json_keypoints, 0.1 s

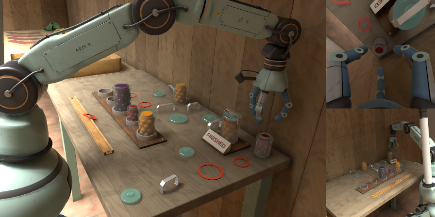R 598 -237 136, -1 0 -100, 93 37 -1, 66, tips 0 -41 147, 35 20 147, -35 21 147. Base. Camera -42 -721 491, 46 79 -42, 87 -50 2
{"arm": {"points": [599.0, -236.7, 255.5, 558.3, -252.7, 135.9, 637.8, -220.8, 135.2], "thumb": [0.0, -40.7, 146.7], "index": [35.5, 20.2, 146.8], "middle": [-35.3, 20.6, 146.6]}, "base": [0.0, 0.0, 0.000]}

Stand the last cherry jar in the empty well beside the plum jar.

{"arm": {"points": [605.6, -249.2, 223.5, 565.4, -264.0, 103.5, 646.6, -235.5, 103.6], "thumb": [0.0, -41.1, 147.2], "index": [35.8, 20.3, 146.8], "middle": [-35.8, 20.5, 147.0]}}
